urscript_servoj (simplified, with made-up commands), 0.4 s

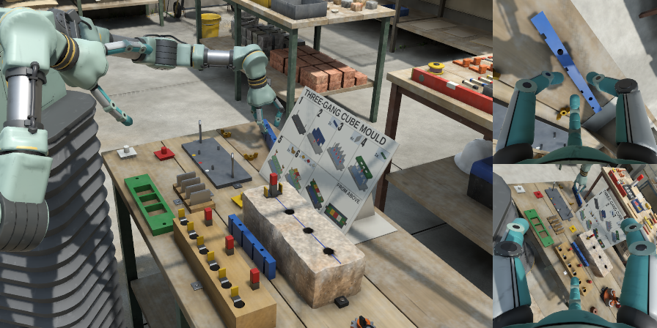R joints 69 35 -19 136 -114 110 -107, 358 -68 467, 19 79 -58, 97 -23 2, 142, tips 0 -82 147, 71 41 147, -71 41 147. L joints 43 60 -35 57 -144 89 -13, 509 636 74, 20 10 -97, 88 42 22, 41, tips 0 29 147, 25 -14 147, -24 -14 147. Torso joints 455. Base. Camera 833 -959 831, -21 85 -49, 97 24 0
right: servoj([1.2068, 0.6134, -0.3398, 2.3802, -1.9825, 1.9150, -1.8703])
right: rq_move(0)
right: set_thumb([0.000, -0.082, 0.147])
right: set_index([0.071, 0.041, 0.147])
right: set_middle([-0.071, 0.041, 0.147])
left: servoj([0.7439, 1.0407, -0.6082, 0.9981, -2.5099, 1.5568, -0.2310])
left: rq_move(181)
left: set_thumb([0.000, 0.029, 0.147])
left: set_index([0.025, -0.014, 0.147])
left: set_middle([-0.024, -0.014, 0.147])
set_torso([0.455])
set_base([0.000, 0.000, 0.0000])

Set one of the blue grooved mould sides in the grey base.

left: servoj([0.7205, 1.0025, -0.6005, 0.9386, -2.5010, 1.4911, -0.2339])
left: rq_move(180)
left: set_middle([-0.025, -0.015, 0.147])
